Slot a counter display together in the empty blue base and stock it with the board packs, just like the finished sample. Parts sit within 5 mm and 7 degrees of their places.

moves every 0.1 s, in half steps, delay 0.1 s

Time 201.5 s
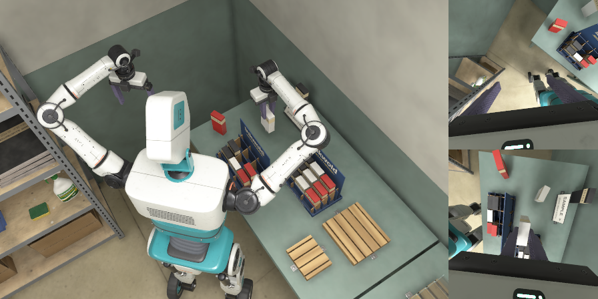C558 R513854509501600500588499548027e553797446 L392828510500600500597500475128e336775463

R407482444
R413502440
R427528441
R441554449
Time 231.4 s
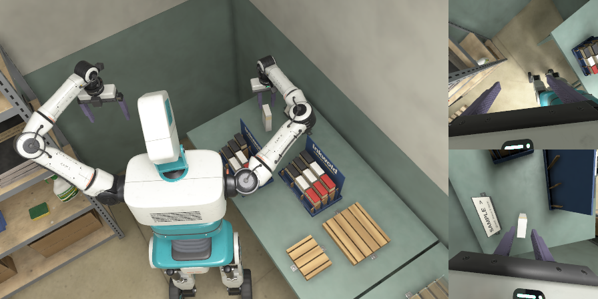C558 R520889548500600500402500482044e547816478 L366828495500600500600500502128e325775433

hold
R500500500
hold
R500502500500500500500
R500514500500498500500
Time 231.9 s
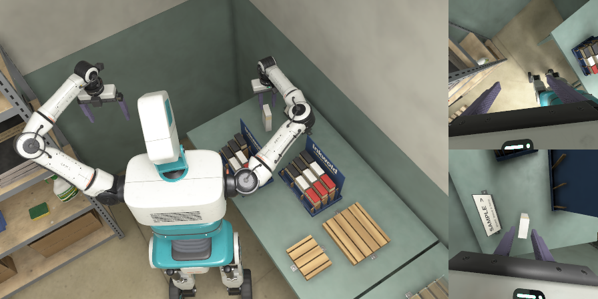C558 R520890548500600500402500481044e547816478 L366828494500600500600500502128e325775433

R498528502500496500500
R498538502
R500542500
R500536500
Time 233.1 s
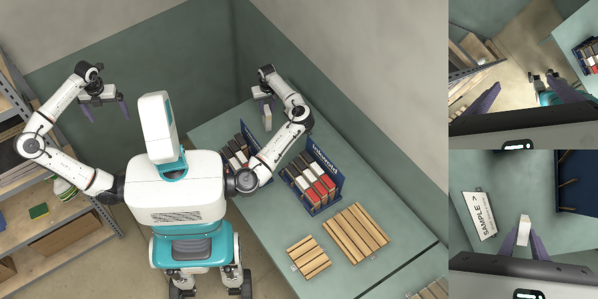C558 R520901548500600500402500480027e547820480 L366828494500600500600500502128e325775433

hold
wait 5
R500482500
R500462498
R493440488500498500500e505470486
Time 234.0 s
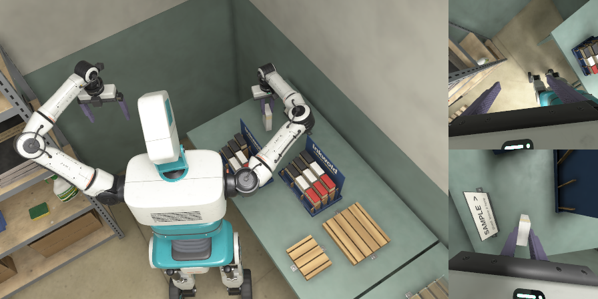C558 R520897548500600500402500480027e547819479 L366828495500600500600500502128e325775433

R487426473500496500500e511462477
R480416457500494500500
R475410445500492500500
R473410439500490498500
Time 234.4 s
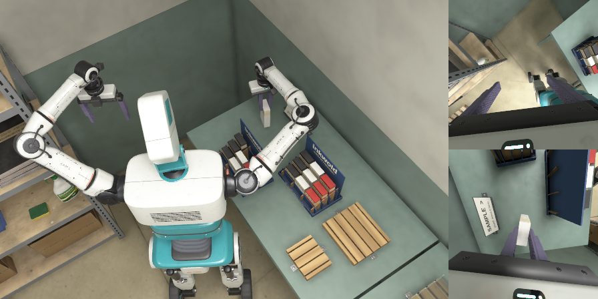C558 R516880540501600501403501475027e551811473 L366828494500600500600500502128e325775433

R471410437498490498500
R471412435498490500500e509466470
R471412435498490500500e507466470
R471414433498490498500e505468472
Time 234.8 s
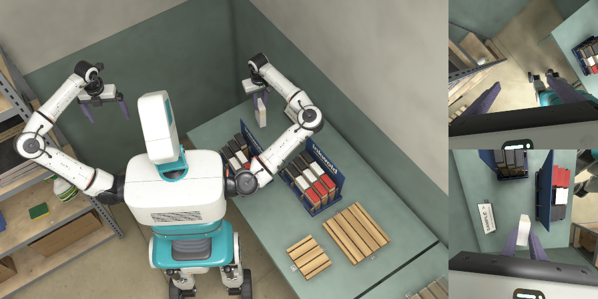C558 R510861526502600501405502468027e554804465 L366828494500600500600500502128e325775433

R469416429500488498500e503470474
R466422426500488500500e501472474
R464430424498488500500e499472476
R464448424498488498500
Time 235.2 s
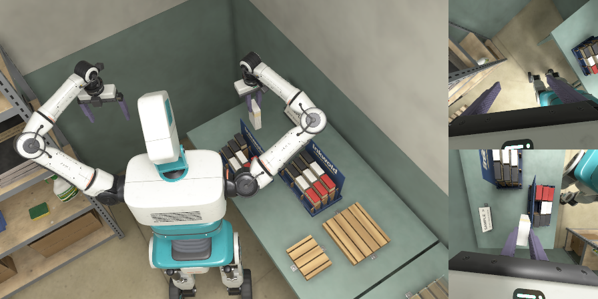C558 R503844510502600502408503460027e554798459 L366828494500600500600500502128e325775433

R464470426500488498500
R471506435500490500500
R478542451498492500500
R484576469e516524495
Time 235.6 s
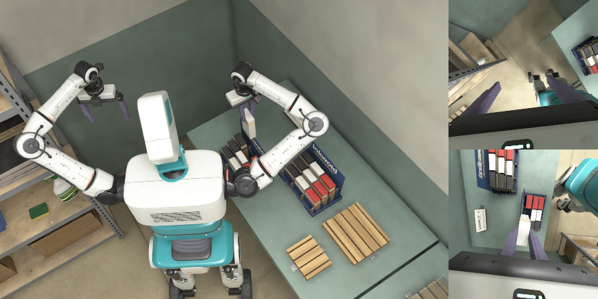C558 R497845496504600503412505453027e556798456 L366828494500600500600500502128e325775433

R489592483498498502500e516530497
R496578492e512528501
R500554498e508520504
R500526500
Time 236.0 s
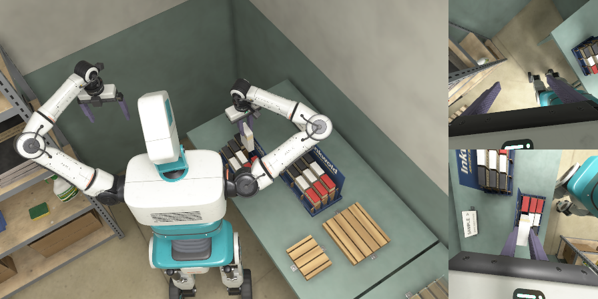C558 R496861494503600502412504452027e559804456 L366828494500600500600500502128e325775433

hold
hold
R500498500
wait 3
R500520500
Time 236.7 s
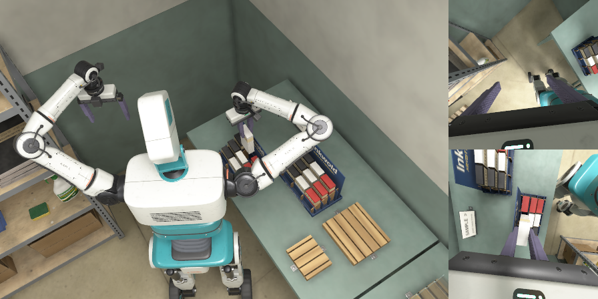C558 R496862494503600502412504452027e559804456 L366828494500600500600500502128e325775433

R500540500
R500548500
R500546500
R500544500
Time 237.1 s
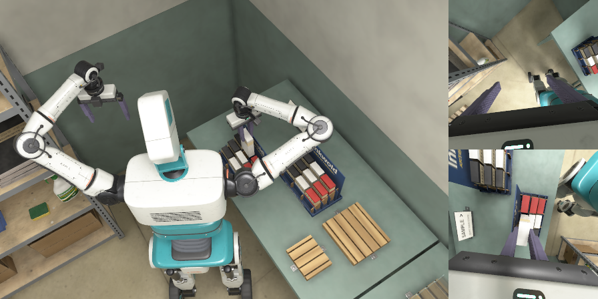C558 R496872494503600502412504452027e560808457 L366828494500600500600500502128e325775433

R500544500e502510502
R502540500
R504538500
R504542500
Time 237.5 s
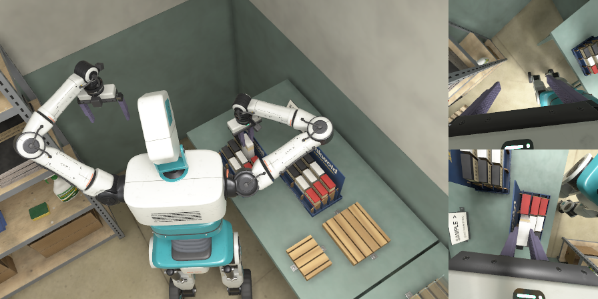C558 R497881494503600502412504452027e561811458 L366828494500600500600500502128e325775433

R502546500
R500548500
R500550500
R500550500
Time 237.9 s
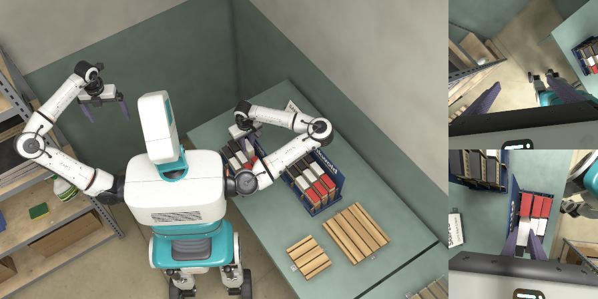C558 R497892494503600502412504452027e561815459 L366828494500600500600500502128e325775433

R500546500e496506508
R500534500e494504508
R500520500
R500508500
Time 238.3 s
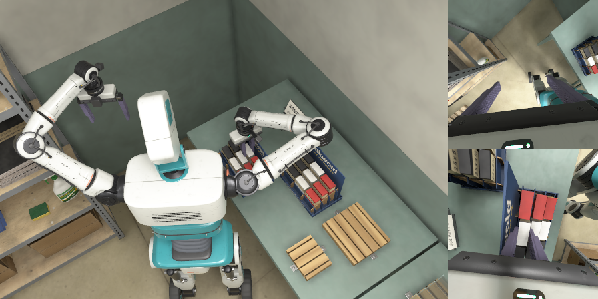C558 R497900494503600502412504452027e561817461 L366828494500600500600500502128e325775433

hold
hold
R500502500500498500510
R500502500500498500506
hold
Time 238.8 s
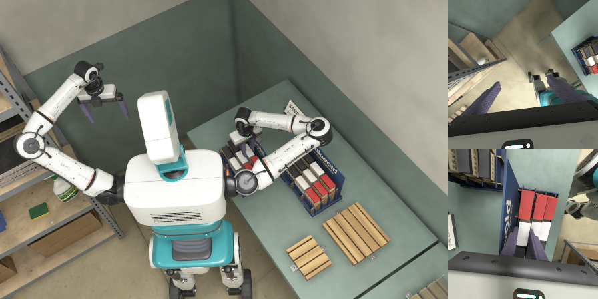C558 R497900494503600502413504452035e561817461 L366828494500600500600500502128e325775433

hold
hold
hold
hold
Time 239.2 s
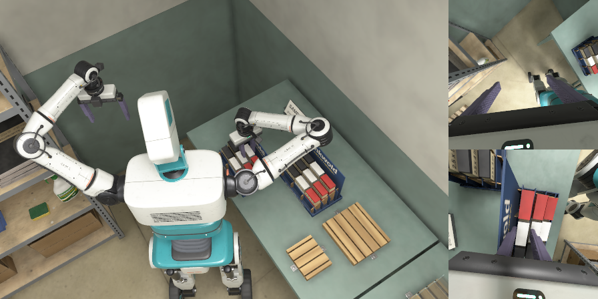C558 R497900494503600502413504452037e561817461 L366828494500600500600500502128e325775433

hold
hold
hold
R500482500
R500460500
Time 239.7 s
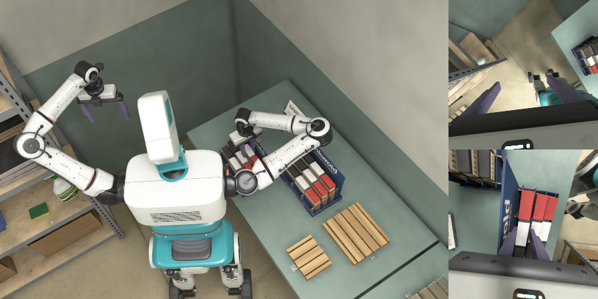C558 R497899494503600502413503452033e561816461 L366828494500600500600500502128e325775433

R498436500
R498416498
R500402500e495464486
R500404500500502498500e493460488
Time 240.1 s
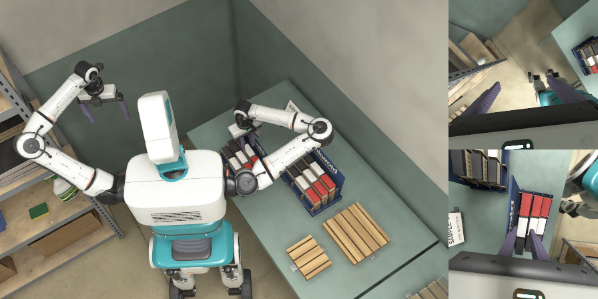C558 R497882494503600502413504452033e561811458 L366828494500600500600500502128e325775433

R500426502500512498500
R504454504498522500500
R506476506498530500500
R506486508500536500500
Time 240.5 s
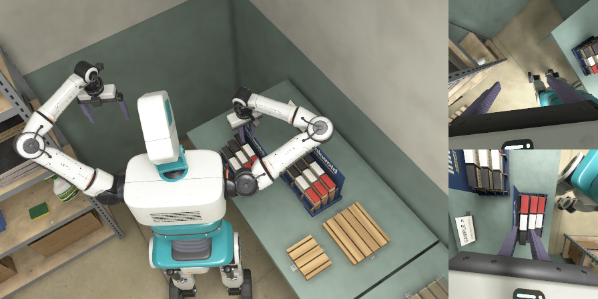C558 R497870495503600502406504465033e560807457 L366828494500600500600500502128e325775433

R508492508500538500500
R508494508500538502500
R508494508500538502500
R508494508500538500500e498492496
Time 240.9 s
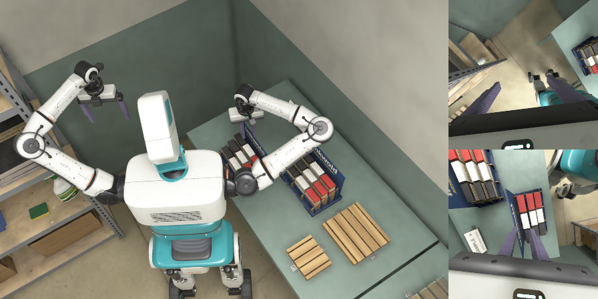C558 R499868496503600501400503493033e561807456 L366828494500600500600500502128e325775433

R506496508500538500500e498490496
R506496508500538502500e500494496
R508496508500538502500
R508498508500538500500
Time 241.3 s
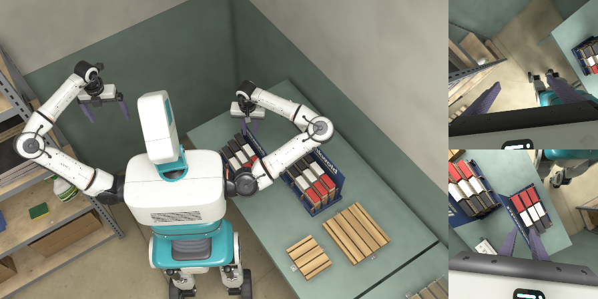C558 R501867498502600500403502522033e561805455 L366828494500600500600500502128e325775433

R508498508500536500500
R506496508500536500500
R506496508500538500500
R508496508502538500500
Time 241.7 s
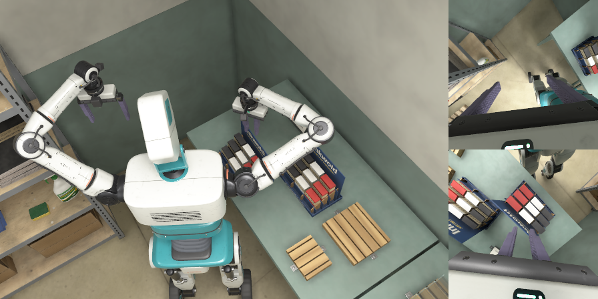C558 R502867500502600499413502549033e561805455 L366828494500600500600500502128e325775433

R508498508502538502500
R508498508500538502500e502496492
R508498508500538500500
R506496508502536500500
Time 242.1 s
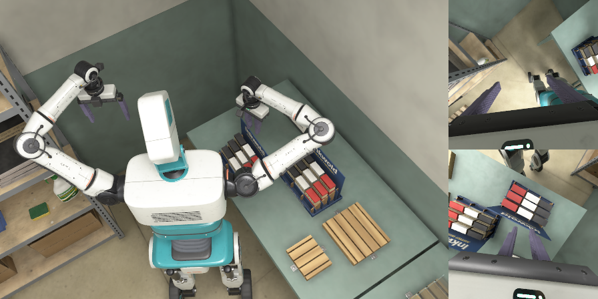C558 R504866501501600499430501572033e561805454 L366828494500600500600500502128e325775433

R506496508502536500500
R506496508500536500500
R506496506500532500500
R504498504500524500500
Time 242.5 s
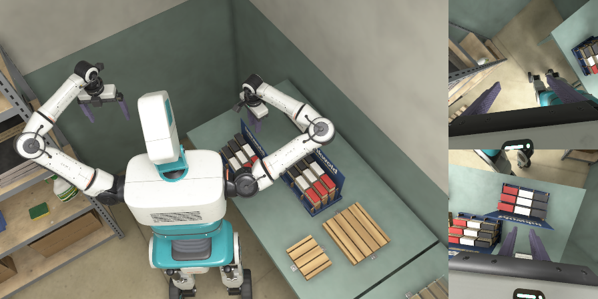C558 R505865503501600500452501588033e561805453 L366828494500600500600500502128e325775433

R504498502502514500500
hold
R500500500
hold
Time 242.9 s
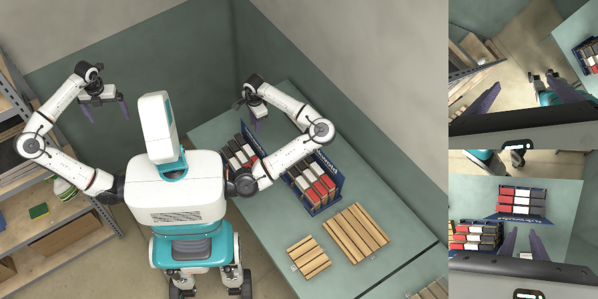C558 R506865503501600500457500590033e561805453 L366828494500600500600500502128e325775433

hold
hold
hold
hold
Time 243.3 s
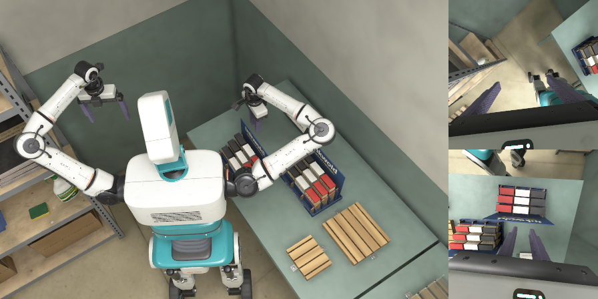C558 R506865503501600500457500590033e561805453 L366828494500600500600500502128e325775433

hold
hold
hold
hold
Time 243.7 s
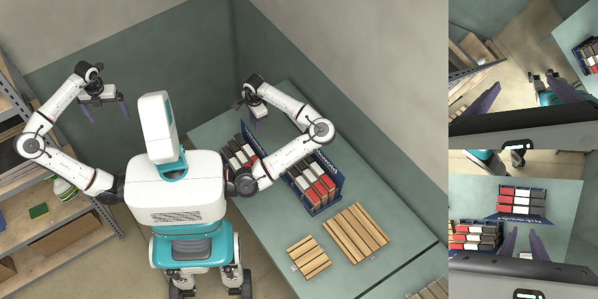C558 R506865503501600500457500590033e561805453 L366828494500600500600500502128e325775433

done
